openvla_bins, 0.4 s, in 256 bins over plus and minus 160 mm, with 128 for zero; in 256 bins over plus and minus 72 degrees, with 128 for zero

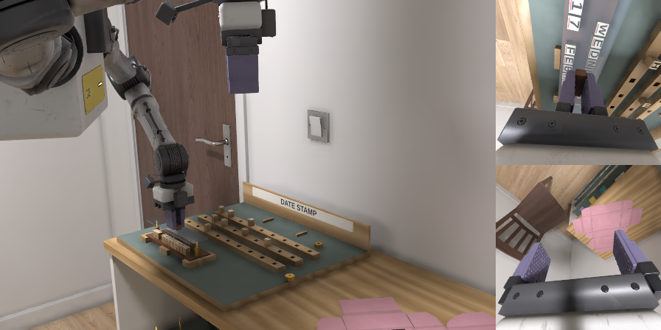R -8 -119 874, 4 96 26, -5 -26 96, 94. L -193 153 1673, 3 96 26, 80 -18 57, 13. Base. Camera 1513, -4 -96 -26

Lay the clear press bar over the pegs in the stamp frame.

128 128 128 128 128 128 255 128 139 131 128 128 128 0 128 128 128
